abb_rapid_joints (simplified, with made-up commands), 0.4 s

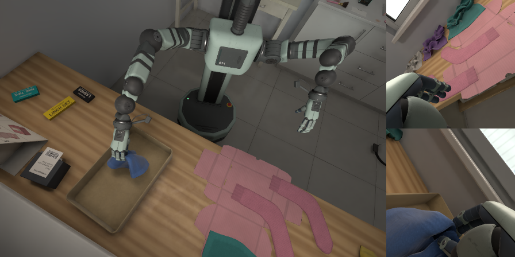R joints 126 36 31 55 25 -18 -49, 709 -406 913, 24 -1 -97, 97 -5 24, 4, tips 16 40 100, 17 58 107, 4 55 107, -11 49 103. L joints 158 59 53 113 75 -11 -39, 466 308 967, 0 0 -100, -100 0 0, 81, tips 13 10 103, 18 -89 104, 3 -89 105, -11 -90 102. Torso joints 550. Base. Camera 937 -196 1664, -46 5 -89, -10 99 11
T_ROB_R: MoveAbsJ [126.1,35.8,31.2,55.4,25.0,-18.2,-48.5], v10, fine, tool0;
T_ROB_R: g_MoveTo 3.7;
T_ROB_R: Set_thumb [15.8,40.1,99.9];
T_ROB_R: Set_index [17.3,58.1,106.5];
T_ROB_R: Set_middle [4.5,54.6,106.6];
T_ROB_R: Set_ring [-10.7,49.1,103.4];
T_ROB_L: MoveAbsJ [158.1,58.5,52.7,112.8,74.6,-10.5,-39.4], v10, fine, tool0;
T_ROB_L: g_MoveTo 80.6;
T_ROB_L: Set_thumb [12.6,10.3,103.3];
T_ROB_L: Set_index [17.7,-89.0,104.3];
T_ROB_L: Set_middle [3.4,-89.5,105.3];
T_ROB_L: Set_ring [-10.6,-90.1,102.1];
Set_torso [550.2];
Set_base [0.0,0.0,0.0];

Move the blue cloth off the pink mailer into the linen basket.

T_ROB_R: MoveAbsJ [121.0,37.4,31.3,59.0,20.8,-12.4,-47.5], v150, fine, tool0;
T_ROB_R: g_MoveTo 0.0;
T_ROB_R: Set_thumb [18.7,67.3,80.7];
T_ROB_R: Set_index [16.7,26.8,92.5];
T_ROB_R: Set_middle [4.1,37.5,98.4];
T_ROB_R: Set_ring [-10.8,46.7,102.4];
